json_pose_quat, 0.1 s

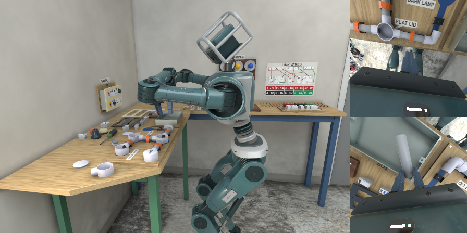R 456 -182 940, -18 -17 -97, -71 71 0, 23. L 333 24 1002, 1 1 -100, -5 -100 -1, 0. Base. Camera 59 1099 1277, 22 -94 -26, -98 -21 -4
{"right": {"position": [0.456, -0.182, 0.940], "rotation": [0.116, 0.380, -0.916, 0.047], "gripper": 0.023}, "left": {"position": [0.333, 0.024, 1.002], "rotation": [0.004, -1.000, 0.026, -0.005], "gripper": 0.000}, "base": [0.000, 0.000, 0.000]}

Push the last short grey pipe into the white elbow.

{"right": {"position": [0.471, -0.133, 0.939], "rotation": [0.117, 0.219, -0.968, 0.027], "gripper": 0.000}, "left": {"position": [0.334, -0.028, 0.997], "rotation": [-0.001, -1.000, 0.008, -0.004]}}
